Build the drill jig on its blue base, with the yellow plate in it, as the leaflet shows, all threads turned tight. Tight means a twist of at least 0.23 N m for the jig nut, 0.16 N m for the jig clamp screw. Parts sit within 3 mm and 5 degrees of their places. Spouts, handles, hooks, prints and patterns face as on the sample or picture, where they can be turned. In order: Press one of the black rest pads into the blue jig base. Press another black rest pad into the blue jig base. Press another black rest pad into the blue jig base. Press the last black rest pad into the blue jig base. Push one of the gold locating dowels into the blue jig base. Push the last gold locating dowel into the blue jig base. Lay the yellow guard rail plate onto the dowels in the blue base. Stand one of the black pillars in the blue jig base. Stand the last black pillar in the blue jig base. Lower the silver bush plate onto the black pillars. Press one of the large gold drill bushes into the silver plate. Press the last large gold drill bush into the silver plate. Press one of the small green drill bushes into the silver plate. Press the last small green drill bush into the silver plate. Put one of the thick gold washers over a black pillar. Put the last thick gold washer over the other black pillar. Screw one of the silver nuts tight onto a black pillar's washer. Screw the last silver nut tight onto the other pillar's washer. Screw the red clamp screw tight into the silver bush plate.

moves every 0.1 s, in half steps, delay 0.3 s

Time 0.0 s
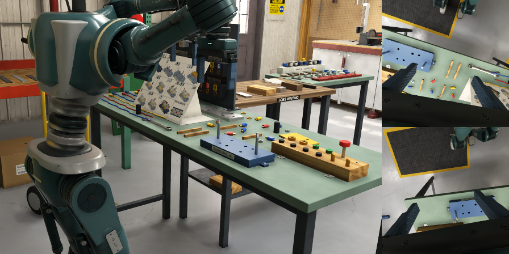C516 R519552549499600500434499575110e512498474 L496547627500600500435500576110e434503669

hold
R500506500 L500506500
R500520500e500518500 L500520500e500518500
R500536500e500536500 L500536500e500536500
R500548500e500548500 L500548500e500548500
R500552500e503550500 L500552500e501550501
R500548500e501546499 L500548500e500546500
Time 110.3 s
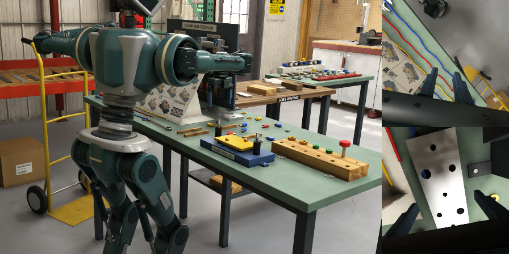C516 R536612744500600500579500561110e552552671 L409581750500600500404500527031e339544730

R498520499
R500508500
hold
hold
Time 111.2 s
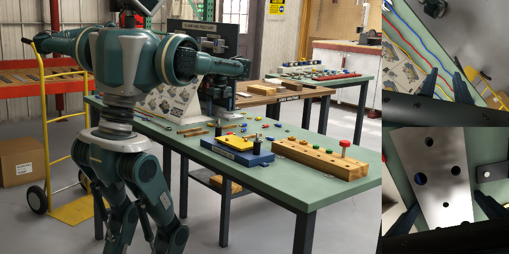C516 R536622744500600500579500561107e550557671 L409581750500600500404500527031e339544730

R500500500500500500490
R500500500500500500490
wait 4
R500490500
R500476500
R502450501
R506428496
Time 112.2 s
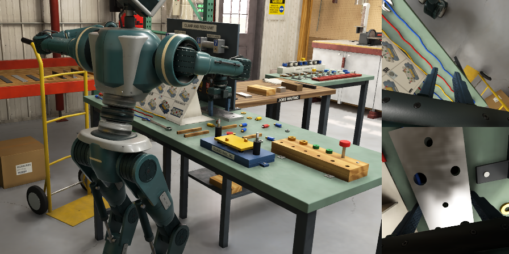C516 R536622744500600500579500561092e550557671 L409581750500600500404500527031e339544730

R522420473
R541430447
R559448424
R563466415
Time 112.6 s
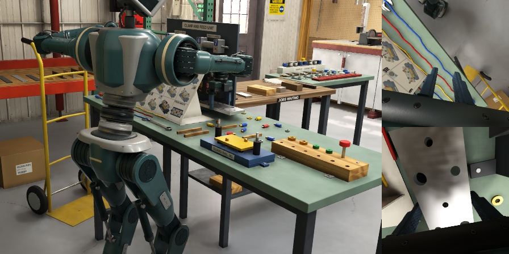C516 R537612743500600500579500561092e552553670 L409581750500600500404500527031e339544730

R565472411
R564474413
R565474411
R562474412
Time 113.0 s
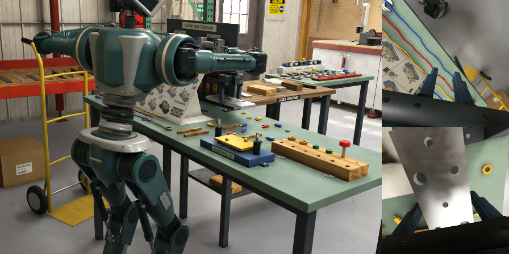C516 R549603727500600500579500561092e563548656 L410581750500600500404500527031e339544730

R561472410
R555472409
R537474405500496500500
R515474399500490500500
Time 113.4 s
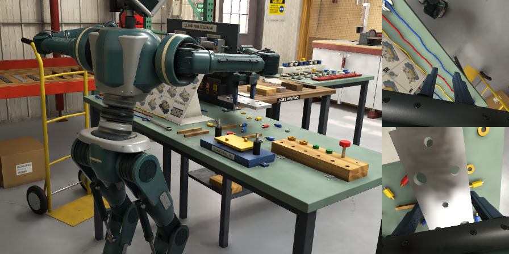C516 R562599709500600500579500561092e570547637 L410581750500600500404500527031e339544730

R484474399497484501500
R459474405497480501500
R439476415500478500500
R433478419500476500500
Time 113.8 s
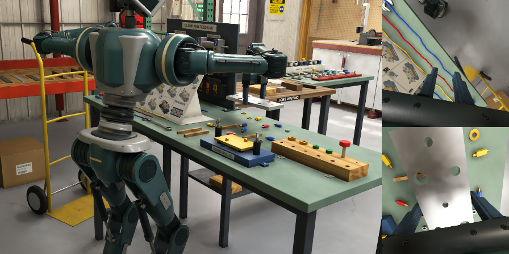C516 R568594689501600501576499565092e573545616 L410581750500600500404500527031e339544730

R434482429499478502500
R444484440499482502500
R460488459500488500500
R475490474498492499500
